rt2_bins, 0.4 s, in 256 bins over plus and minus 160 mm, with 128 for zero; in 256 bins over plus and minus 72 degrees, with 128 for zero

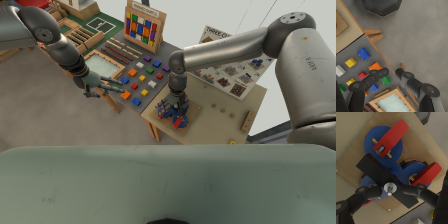R 446 -45 94, 1 -2 -100, -26 97 -2, 31, tips 0 -25 129, 23 97 134, 0 23 130, -23 102 130. L 446 312 222, 0 0 -100, -30 95 0, 10, tips 0 15 145, 23 -102 129, 0 -13 146, -23 -102 129. Base. Camera 117 1 725, 42 -1 -91, -1 -100 0

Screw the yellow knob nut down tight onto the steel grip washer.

0 127 126 140 128 128 129 191 128 128 128 128 130 126 128 128 128 128 129 127 128 128 128 128 128 128 234 128 128 128 128 128 128 128 128 128 128 128 128 128 128 128
